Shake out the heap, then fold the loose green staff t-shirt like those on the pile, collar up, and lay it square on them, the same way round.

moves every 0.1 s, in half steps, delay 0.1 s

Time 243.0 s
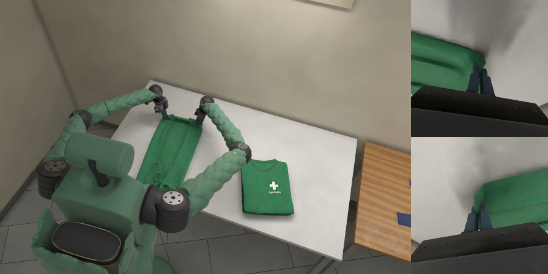C553 R496932603475597503473496404007e548847484 L442932617523597490527504596006e338853538

R487446454501498502500 L487446454
R487446454502498501500 L487446454501500498500
R487444452502500499500 L488444451
R486442450 L486442450502500499500
R487438446502500499500 L485438448
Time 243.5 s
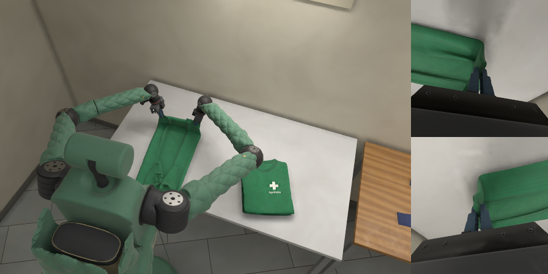C553 R492918590475597505474498404007e561841476 L439918604524597491526502596005e323848537

R486440444 L485438446502502499500
R484438444502500499500 L485438446
R485438446502500499500 L484438444502500499500
R484438444502500499500 L486438442502500499500
R483440440502500499500 L484438442502500499500
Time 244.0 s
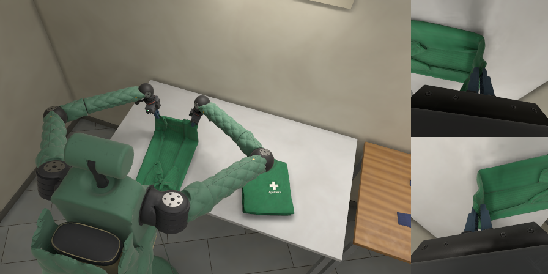C553 R488901575476597507474501404007e572835467 L435901590525597494526500596005e309843535

R483440440502500499500 L484440442504500499500
R483438440504500501500 L485440440
R483442440504500501500 L483442440504500499500
R485446438504500499500 L483444438
R483452438 L483452438504500499500
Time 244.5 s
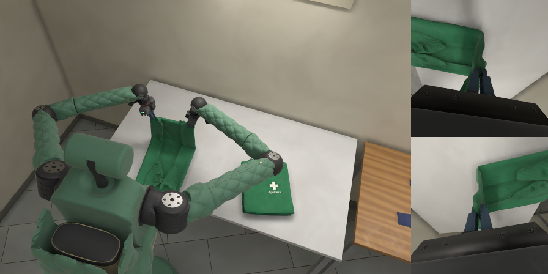C553 R484886559476597511474505404007e580829459 L430886574525597497526496596005e298837532

R483458438502498499500 L485458438504500499500
R483468438504498499500e514486484 L485468438504500499500
R485476438506500498500 L483478438504500499500
R483490438 L483492438504502499500
R483504438504500499500 L483504438504502499500
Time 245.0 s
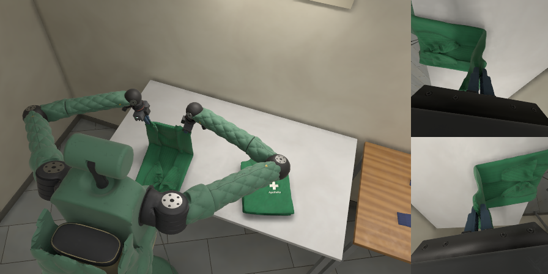C553 R479877541478596515474509404007e587824450 L425877556527596502527491596005e288834528

R483516440506500498500 L483516440506500498500
R485526438504500499500 L485526438506500498500
R485536438504500499500 L483534438504500499500
R482544436504500499500 L482544436504500499500
R483546440506500498500 L483546440506500498500
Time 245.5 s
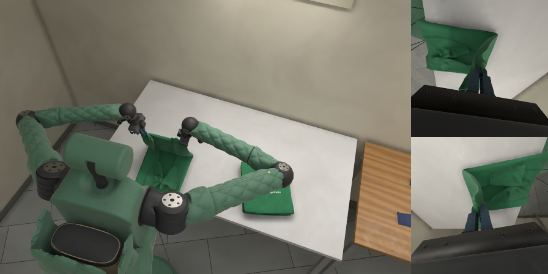C553 R474886524479596520474514404007e590830442 L421886539528596506526486595005e280838521

R483550440506500498500e504526478 L484550442506500498500e481520478
R483552440506500498500e502528479 L483552440506500498500
R484554442506500498500e500532479 L486552442506500498500
R486558442506500498500 L484556442506500498500
R486554444506500498500 L484556444506500498500
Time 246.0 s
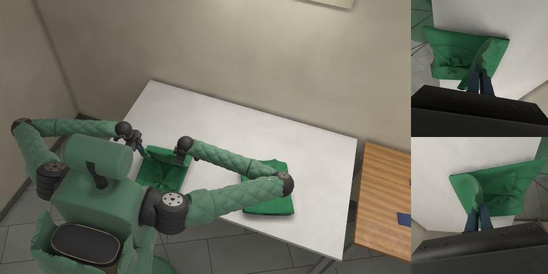C553 R470899510480595525474519405007e591836436 L417899525529595511526481595005e276843516

R486554444504500499500 L484554444506500498500
R485554446504500499500 L485554446506500498500
R485554448506500498500 L485554448506500498500
R485554448506498498500 L485554448506500498500
R487554447506500498500e496532478 L485552448506500498500
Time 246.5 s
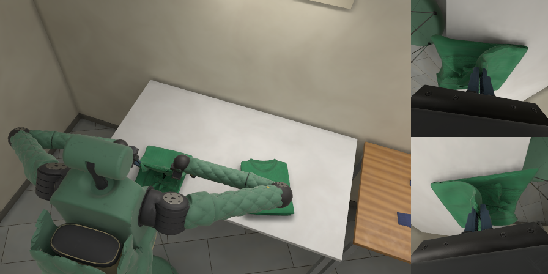C553 R466916494482594530475525406007e590848427 L413916509531594516526475593005e271854506

R488552449506500498500e494530479 L486550450506500498500
R487550452506500498500e494532477 L487550452506500498500
R487548454506500498500e492534477 L487548454506500498500
R487546454504500499500e492532479 L487548454504500499500
R488544456504500499500e494530479 L488546456504500499500
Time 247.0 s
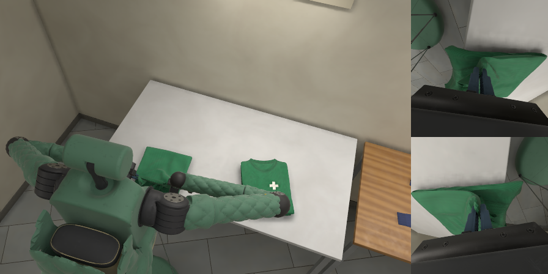C553 R463929483483592534475529408007e588855422 L409929498532592520525471592005e268860499

R491542459506500498500e492528477 L489542460506500498500
R491542459506500498500e492528477 L489542461506500498500
R492528471 L492528473
L496510487
R499502498
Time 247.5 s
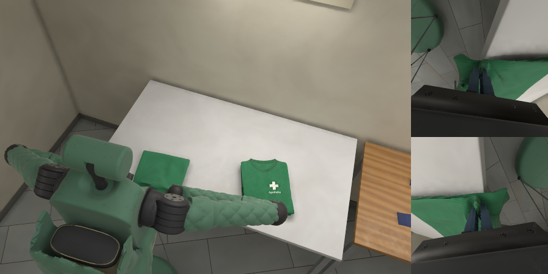C553 R461939474484591537475533409007e586863415 L407939489533591524525467591005e266866492

hold
hold
hold
hold
hold
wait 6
